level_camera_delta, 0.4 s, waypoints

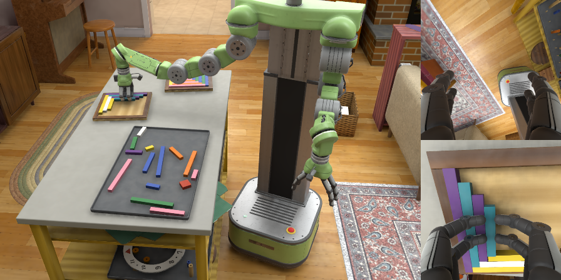R -443 1022 1865, 0 100 0, 1 0 -100, 12, tips 18 -15 130, 18 13 130, -18 14 130, -18 -15 130. L 362 1015 1126, 0 100 0, -80 1 60, 126, tips 18 74 147, 18 -74 147, -18 -74 147, -18 74 147. Base. Camera 1848, -1 57 82, 100 2 0

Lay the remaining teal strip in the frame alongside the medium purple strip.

R500493501500500500505t500497500i500503500m500503500r500497500 L500500500500500500500 B500500500
